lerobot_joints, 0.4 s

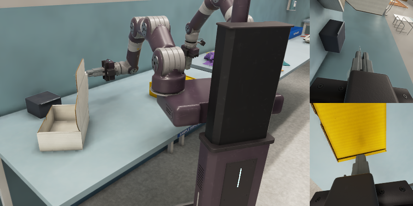R joints -11 51 -16 101 -2 37 -105, 536 -101 143, 12 0 -99, 88 45 11, 0. L joints 6 52 33 68 97 -93 63, 449 452 172, -24 97 -2, 0 2 100, 4. Torso joints 701. Base. Camera -845 522 601, 87 -27 -42, -29 -96 3
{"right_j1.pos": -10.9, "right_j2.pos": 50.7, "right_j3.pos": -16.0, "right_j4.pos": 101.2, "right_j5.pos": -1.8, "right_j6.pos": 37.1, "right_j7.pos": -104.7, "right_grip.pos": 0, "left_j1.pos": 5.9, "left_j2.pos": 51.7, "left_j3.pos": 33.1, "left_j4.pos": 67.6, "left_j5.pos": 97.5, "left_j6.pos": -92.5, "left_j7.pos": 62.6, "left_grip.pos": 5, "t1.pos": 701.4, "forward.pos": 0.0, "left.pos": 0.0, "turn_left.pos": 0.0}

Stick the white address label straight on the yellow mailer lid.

{"right_j1.pos": -10.9, "right_j2.pos": 50.7, "right_j3.pos": -16.0, "right_j4.pos": 101.2, "right_j5.pos": -1.8, "right_j6.pos": 37.0, "right_j7.pos": -104.7, "right_grip.pos": 1, "left_j1.pos": -6.6, "left_j2.pos": 43.9, "left_j3.pos": 39.7, "left_j4.pos": 77.4, "left_j5.pos": 92.9, "left_j6.pos": -90.2, "left_j7.pos": 70.0, "left_grip.pos": 0, "t1.pos": 701.3, "forward.pos": 0.0, "left.pos": 0.0, "turn_left.pos": 0.0}
